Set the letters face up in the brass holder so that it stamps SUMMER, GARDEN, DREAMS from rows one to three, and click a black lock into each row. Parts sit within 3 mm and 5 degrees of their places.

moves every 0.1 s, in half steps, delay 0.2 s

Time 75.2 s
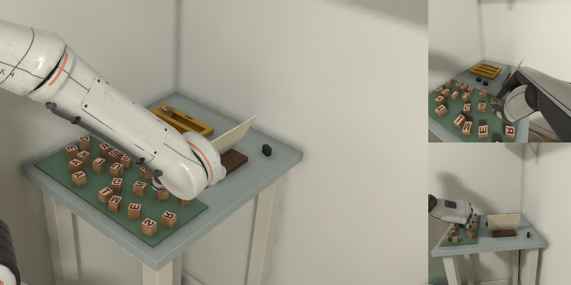C534 R486676472457582539555490583005t520549676i522586678m509562597r486558586l469557578e428563388

R500516485
R499512494500498504500
hold
hold
R497500499
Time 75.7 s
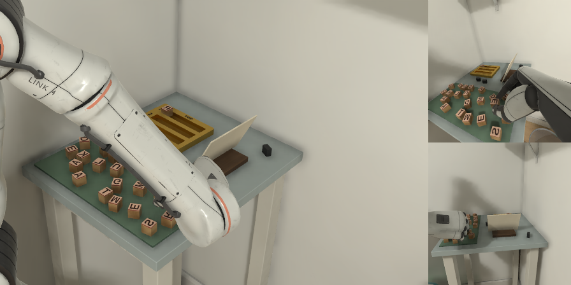C534 R487680465447572545557491581005t520549677i522586678m509562597r486558586l469557578e439564391

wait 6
R500500500
hold
R498500501
hold
hold
R498504501502500499500
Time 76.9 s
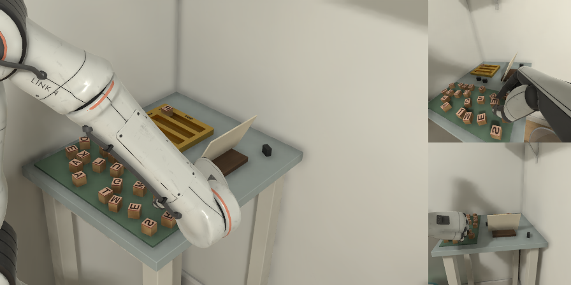C534 R487681465447572545557491582005t520549677i522586678m509562597r486558586l469557578e440564391

R498510501502498499500
R498516501
R500518500
R500518500
R499516498
